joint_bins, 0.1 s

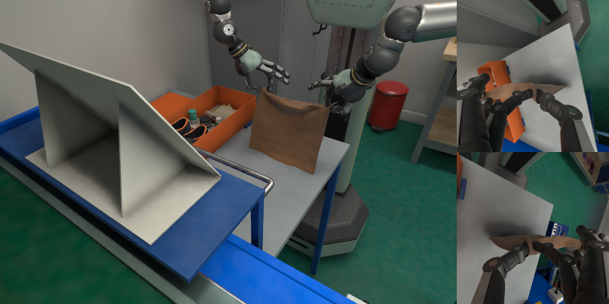R joints 91 49 -101 109 -61 26 40, 440 -111 234, -26 50 -82, -33 76 56, 0, tips 0 -11 144, 23 77 145, 0 5 144, -23 78 145. L joints 82 50 -89 109 -68 23 38, 438 113 235, -26 -51 -82, 32 76 -57, 0, tips 0 10 144, 23 -77 145, 0 -6 145, -23 -77 146. Torso joints 885. Base. Camera 1274 372 711, -62 -49 -61, -59 80 -5

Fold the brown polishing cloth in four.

128 132 130 136 128 126 132 0 128 128 128 128 128 128 128 128 128 128 128 128 128 131 130 135 128 127 132 0 128 128 128 128 128 128 128 128 128 128 128 128 128 128 128 128
